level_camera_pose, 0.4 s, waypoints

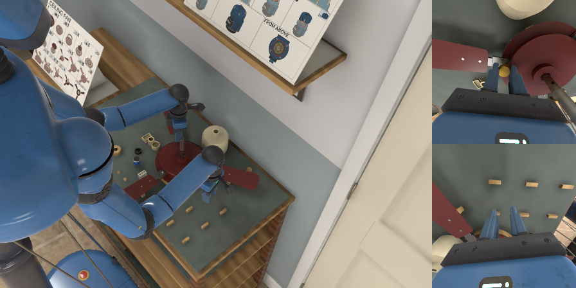R 63 1398 895, 0 100 -1, -56 0 -83, 28. L -60 1384 1153, -1 100 0, 19 0 -98, 25. Base. Camera 2284, 5 78 63, 100 -6 0
R516849474500600499444500417028 L485846538499600500519500402025 B500500500

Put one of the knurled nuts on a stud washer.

L485847538499600500520500402000
